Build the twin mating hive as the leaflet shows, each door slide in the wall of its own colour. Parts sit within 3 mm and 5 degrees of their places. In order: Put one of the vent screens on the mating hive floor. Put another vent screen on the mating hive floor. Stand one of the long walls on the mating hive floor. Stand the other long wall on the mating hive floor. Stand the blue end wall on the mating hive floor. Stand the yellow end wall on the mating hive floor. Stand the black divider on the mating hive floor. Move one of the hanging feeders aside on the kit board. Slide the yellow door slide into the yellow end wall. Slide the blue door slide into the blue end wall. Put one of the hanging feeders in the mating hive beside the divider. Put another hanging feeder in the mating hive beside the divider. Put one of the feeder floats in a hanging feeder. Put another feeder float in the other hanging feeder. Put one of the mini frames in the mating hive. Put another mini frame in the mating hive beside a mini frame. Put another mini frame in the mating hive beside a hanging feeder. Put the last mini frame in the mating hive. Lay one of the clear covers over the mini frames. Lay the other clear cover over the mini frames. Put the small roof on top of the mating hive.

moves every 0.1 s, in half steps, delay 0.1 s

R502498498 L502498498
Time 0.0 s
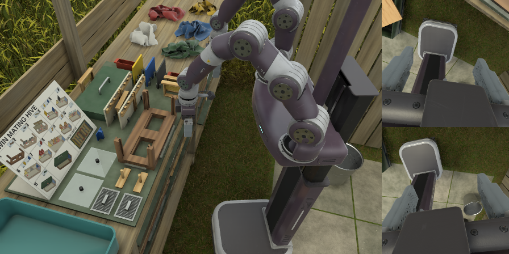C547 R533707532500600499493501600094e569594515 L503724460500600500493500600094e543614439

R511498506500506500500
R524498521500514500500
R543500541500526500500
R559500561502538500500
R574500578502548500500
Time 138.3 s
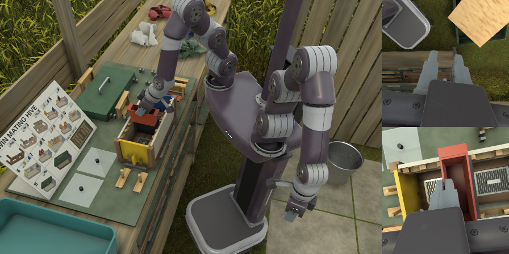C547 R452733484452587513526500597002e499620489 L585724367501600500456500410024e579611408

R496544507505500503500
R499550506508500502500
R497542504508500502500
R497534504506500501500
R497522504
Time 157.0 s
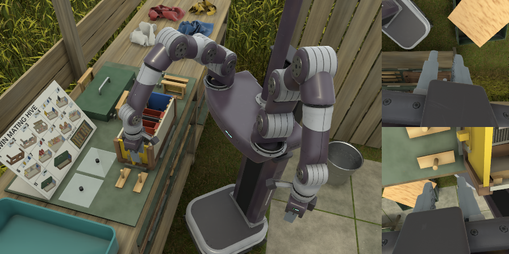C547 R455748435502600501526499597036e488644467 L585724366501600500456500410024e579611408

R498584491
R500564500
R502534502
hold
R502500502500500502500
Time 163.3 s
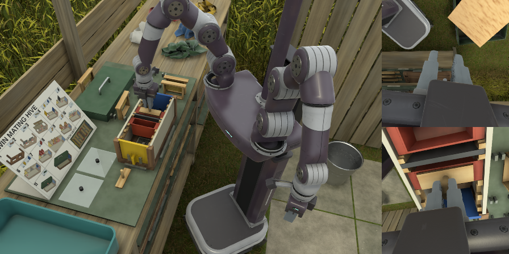C547 R460739504504600505404503527011e488621507 L585724367501600500456500410024e579611408

R505514505491500506500
R507518507493500505500
R505512505
hold
hold
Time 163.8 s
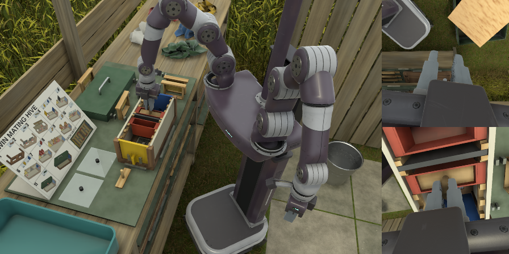C547 R461743505500600499404500527011e487622509 L585724367501600500456500410024e579611408

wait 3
R502500500
hold
hold
R502498500
hold
R502508500
R502524500
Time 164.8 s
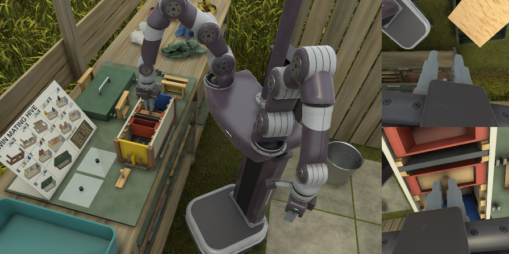C547 R461743504500600499404500527011e487623509 L585724367501600500456500410024e579611408

R500540502
R500548502
R500544502
R500532500
R502518500
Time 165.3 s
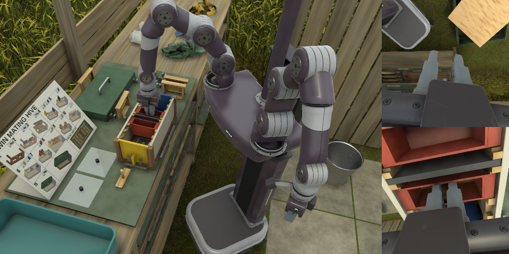C547 R461754504500600499404501527011e479631508 L584724367501600500456500410024e579611408

R504508501
R502500502
hold
hold
hold
R500500500500500500511
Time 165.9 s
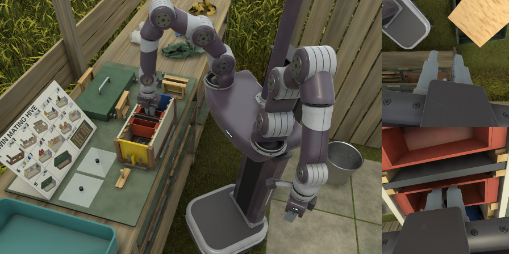C547 R461755505500600499404500527011e479631508 L585724367501600500456500410024e579611408

hold
hold
hold
R502498502
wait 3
R500474500
